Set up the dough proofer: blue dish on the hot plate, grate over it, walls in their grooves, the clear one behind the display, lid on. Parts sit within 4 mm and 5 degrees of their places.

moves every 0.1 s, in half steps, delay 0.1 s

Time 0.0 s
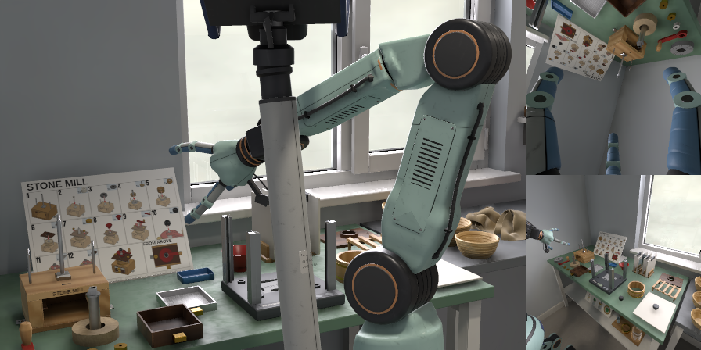C512 R469582605435550557427481434142t500418647i571541647m429541647e575517523

hold
B501499500
B502495500
B504491500
B507486500
B510481500
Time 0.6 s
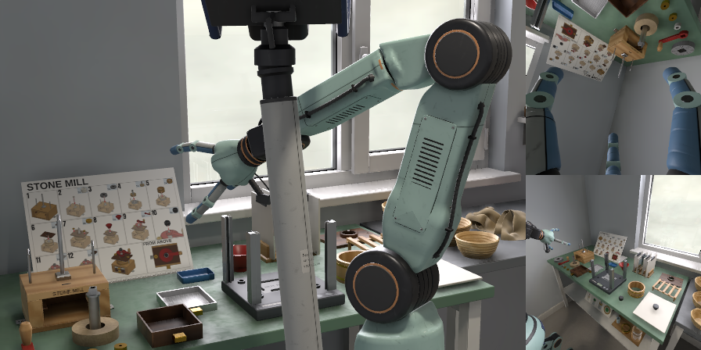C512 R470582607435550557427481434142t500418647i571541647m429541647e576517525

B512477500
B513474500
B514471501
B516469501
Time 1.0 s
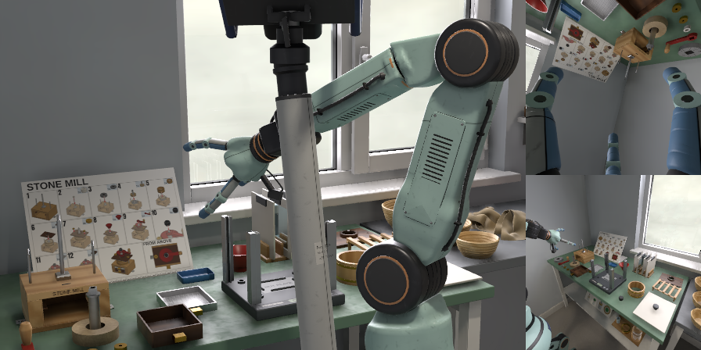C512 R476582616435551557427481434142t500418647i571541647m429541647e582517534

B517466500
B518464500
B519463500
B519463501
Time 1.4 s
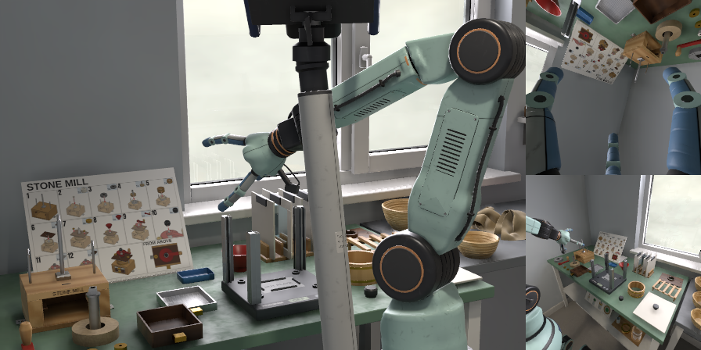C512 R485582629435551557428481434142t500418647i571541647m429541647e591517548

B519463501
B518464500
B517466500
B516467500
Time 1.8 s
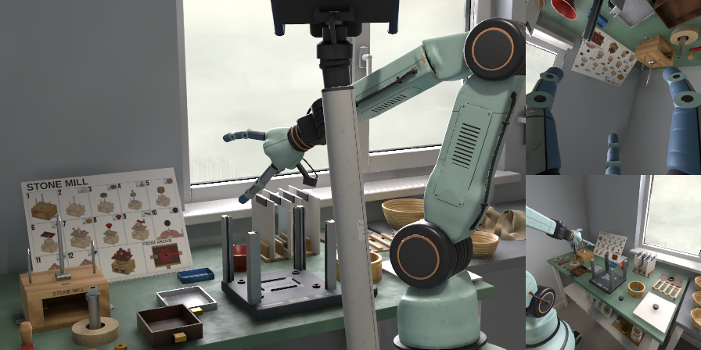C512 R495582645435551557428481434142t500418647i571541647m429541647e601517563

B516470500
B514472500
B512476501
B510479501
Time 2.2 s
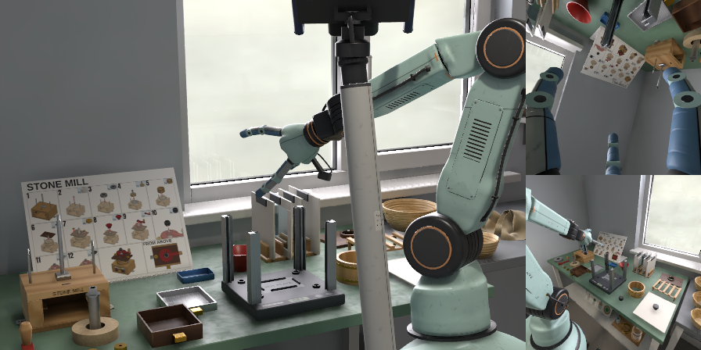C512 R503582658435551556428481434142t500418647i571541647m429541647e610517576

B508484500
B506488500
B504493500
hold
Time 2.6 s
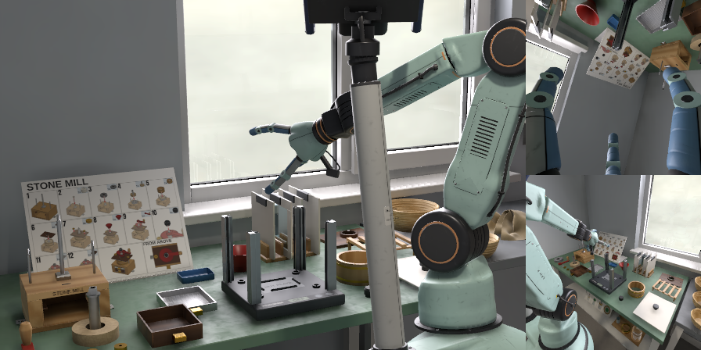C512 R507582664435550556428481433142t500418647i571541647m429541647e614517583

hold
hold
hold
hold
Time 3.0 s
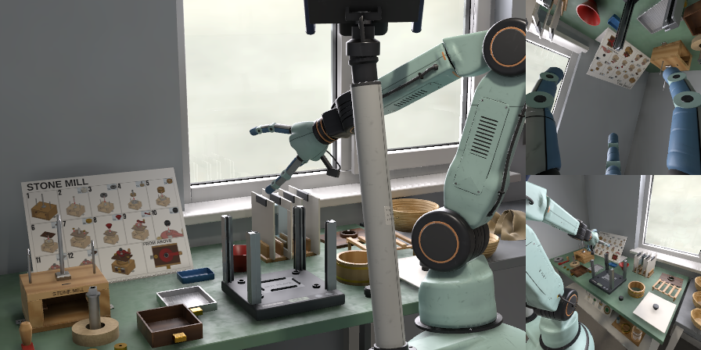C512 R507582665435550556428481433142t500418647i571541647m429541647e615517583

hold
hold
R492506508496504500500t500512500i490494500m510494500
R484514519489508500500
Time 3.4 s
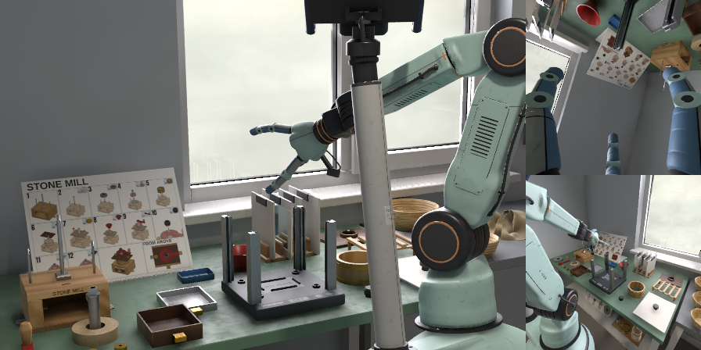C512 R508583665435551557427481434142t500419647i570541647m430541647e615517583

R475520530483514501500t500511499i491495499m509495499
R469524534480518499500t500507499i491495499m509495499
R463530541477520501500t500506500i490495500m510495500
R461534546474522500500t500505500i490494500m510494500
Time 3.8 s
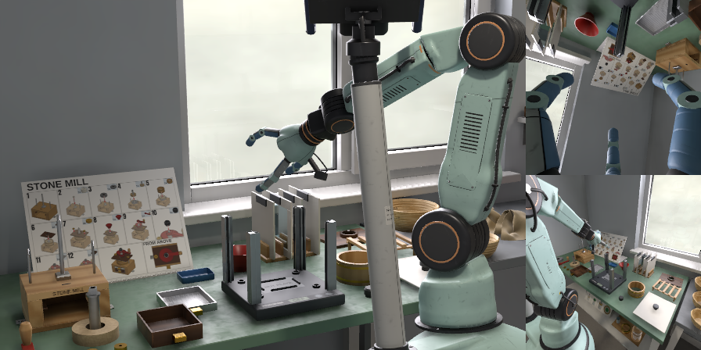C512 R502588672441558556421473446116t500433646i557533646m443533646e606515590

R459536547474524500500t500506500i489494500m511494500
R459538547474524500500t500507500i490494500m510494500
R459538547473524503500t500508500i496497500m504497500
R459536547473524503500t500508500i496498500m504498500
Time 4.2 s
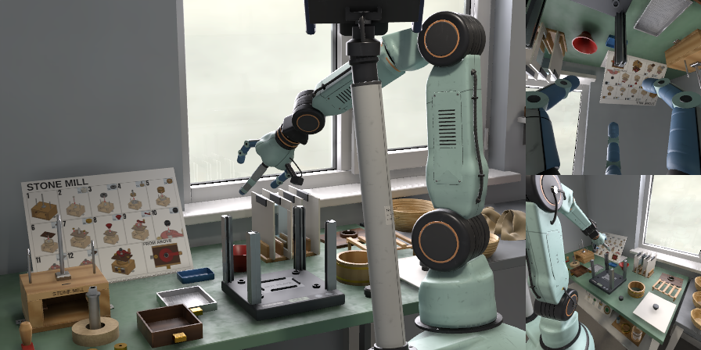C512 R493596682451570553413463467092t500441647i545526647m455526647e590514602

R459538547473524503500t500509500
R459538547473522503500t500500501i494497500m506497500
R461538546473520503500t500509499i482490497m518490497
R463540546473520503500t500504500i496497500m504497500
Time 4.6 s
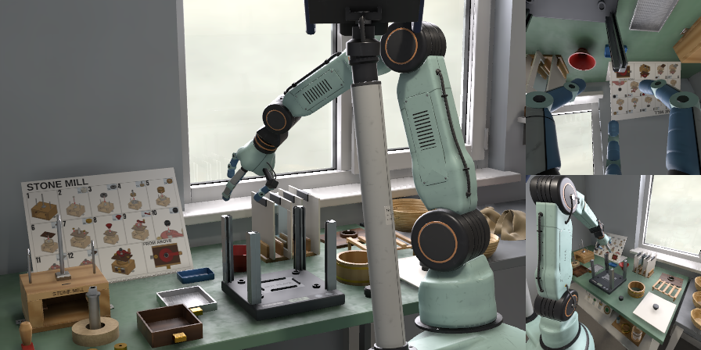C512 R484605692459579544410458492081t500448647i540524647m460524647e574517614

R461542546471520503500t500503499i505502500m495502500
R462542544471520503500t500498500
R464542545470518506500
R464542545468518507500
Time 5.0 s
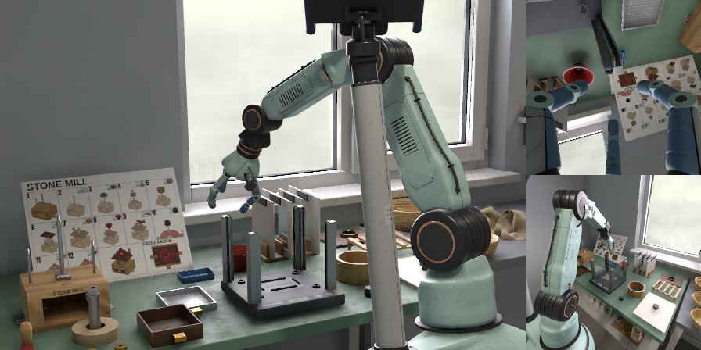C512 R476615701463587532411457516079t500452646i541523646m459523646e561524627

R467544542470516506500
R467546540470514506500
R468548539468514507500
R472550537468514507500
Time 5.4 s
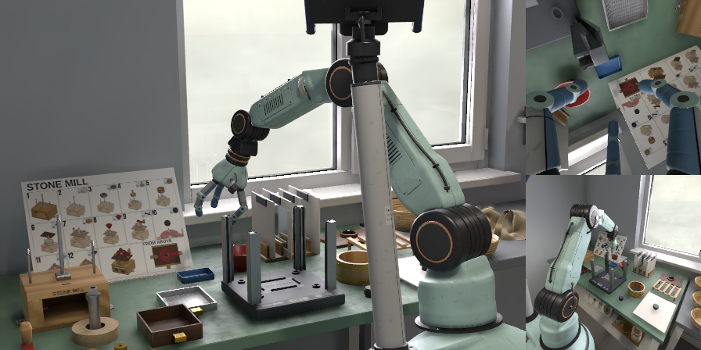C512 R469623709462591516416459534081t500451646i542524646m458524646e550536640

R473552535466512507500
R473556535466512507500
R472564531468510507500
R472570527468510507500
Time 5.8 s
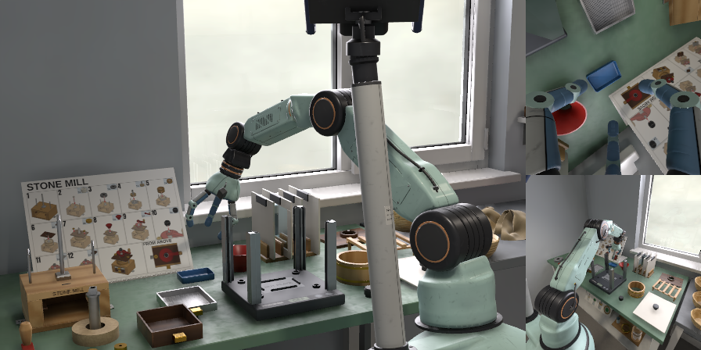C512 R462637717458591494422468554081t500451646i542524646m458524646e542553654

R475570519474508506500
R479566511483506505500
R481550501490504502500
R483534496
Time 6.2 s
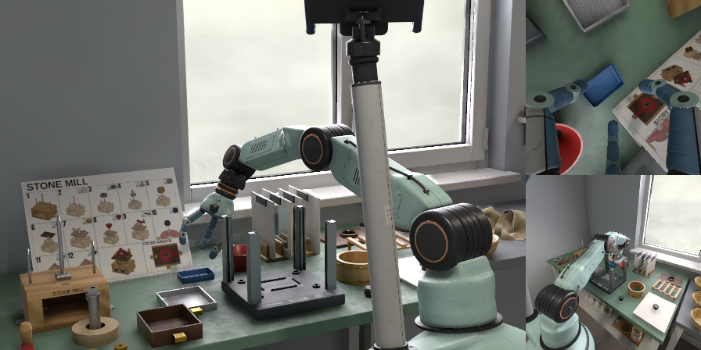C512 R457651720455587481426476563081t500451646i542524646m458524646e537574664

R490518496
R497506499
hold
hold
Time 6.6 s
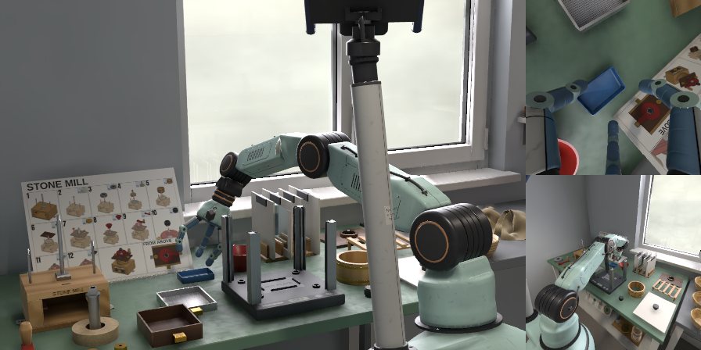C512 R455654719455587481427476564081t500451646i542524646m458524646e536579665

R497514493
R492528486
R487532488501500502500
R486530493
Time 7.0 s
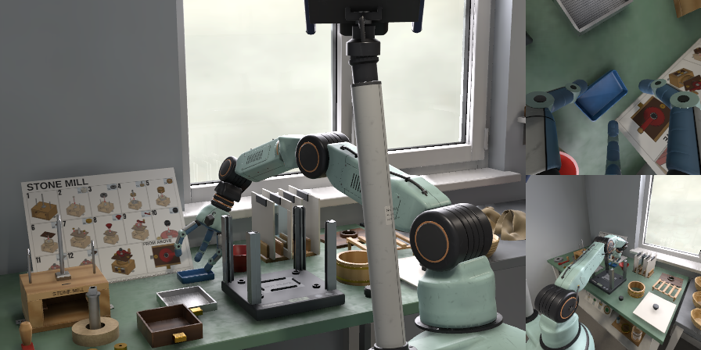C512 R454658718455587481427476564081t500451646i542524646m458524646e535579665

R486528493
R487524495
R492514497
R497504499
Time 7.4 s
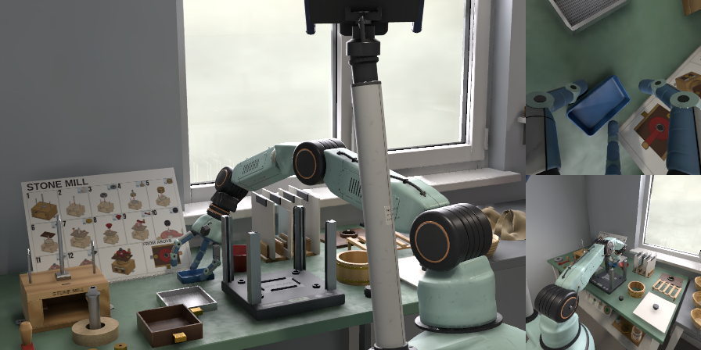C512 R451663716454587481427475563081t500451646i542524646m458524646e533583665

hold
hold
Rt500511500m509495500
hold
hold
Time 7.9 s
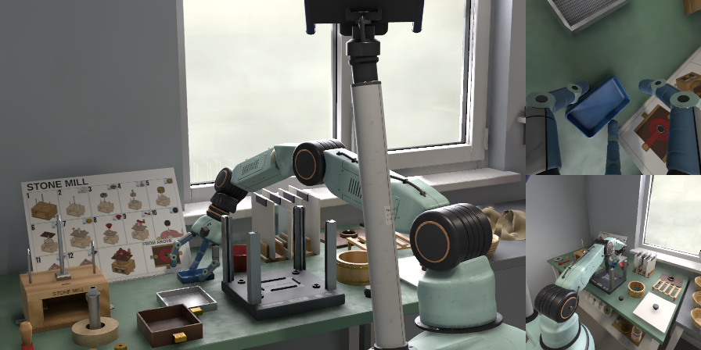C512 R451664716454587481427475563075t500456647i542524646m462522646e533583665

Rm504498500
Rt500504500m505497500
Rt500506500m507495500
Rt500507500m509494500
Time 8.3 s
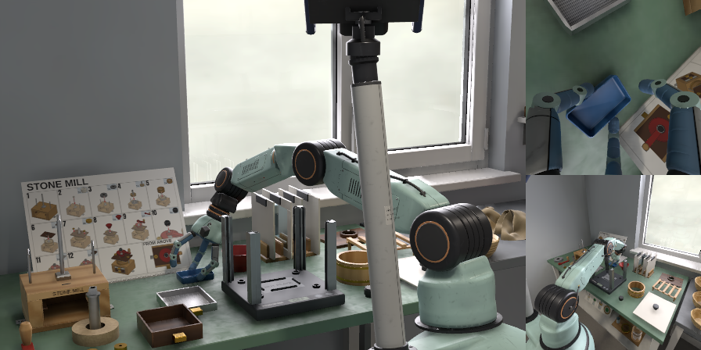C512 R451664716454587481427475563069t500461647i542524646m466521647e533583665

Rt500508499m509492499
Rm509490498
Rt500508497m508487496
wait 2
R500482500
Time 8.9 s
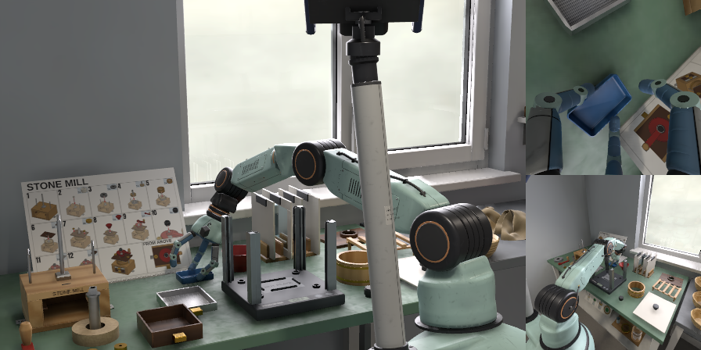C512 R451664716454587481427475564067t500461647i542524646m468520647e533583665

R500466500
R500460500
R500464500
R500476500
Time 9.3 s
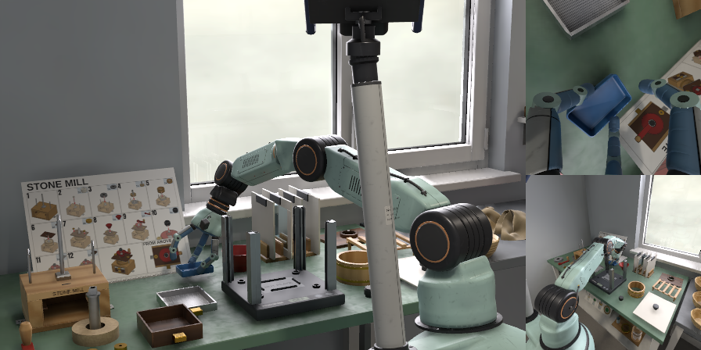C512 R451658716454587481427475564067t500461647i542524646m468520647e533580664

hold
hold
hold
R509484501
R520466502500502500500
